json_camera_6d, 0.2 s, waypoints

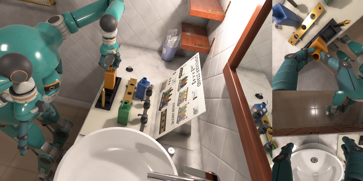R -304 120 604, -12 73 68, 18 -65 74, 126, tips 0 -75 146, 12 74 147, -12 74 147. L -130 -114 976, -6 71 71, -84 34 -42, 11, tips 0 13 143, 12 -14 145, -12 -15 146. Base. Camera 773, 12 -73 -68
{"right": {"position": [-0.304, 0.120, 0.604], "rotation": [-0.976, -0.211, 0.048, 0.178, -0.654, 0.736], "gripper": 0.126, "thumb": [0.000, -0.075, 0.146], "index": [0.012, 0.074, 0.147], "middle": [-0.012, 0.074, 0.147]}, "left": {"position": [-0.130, -0.114, 0.976], "rotation": [0.533, 0.622, -0.574, -0.844, 0.339, -0.416], "gripper": 0.011, "thumb": [0.000, 0.013, 0.143], "index": [0.012, -0.014, 0.145], "middle": [-0.012, -0.015, 0.146]}, "base": [0.000, 0.000, 0.000]}

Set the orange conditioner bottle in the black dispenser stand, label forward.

{"right": {"position": [-0.304, 0.120, 0.604], "rotation": [-0.976, -0.211, 0.048, 0.178, -0.654, 0.735], "gripper": 0.126, "thumb": [0.000, -0.075, 0.146], "index": [0.012, 0.074, 0.147], "middle": [-0.012, 0.074, 0.147]}, "left": {"position": [-0.131, -0.111, 0.977], "rotation": [0.517, 0.631, -0.578, -0.854, 0.339, -0.394], "gripper": 0.000, "thumb": [0.000, -0.013, 0.128], "index": [0.012, 0.008, 0.135], "middle": [-0.012, 0.010, 0.134]}, "base": [0.000, 0.000, 0.000]}
